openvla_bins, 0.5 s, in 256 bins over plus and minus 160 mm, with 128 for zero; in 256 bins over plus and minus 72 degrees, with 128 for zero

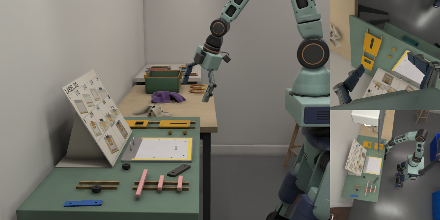R 115 -70 1791, -33 86 40, 51 52 -69, 138. Base. Camera 514, -2 -97 -23

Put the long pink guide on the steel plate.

27 135 47 187 1 110 255 128 128 128
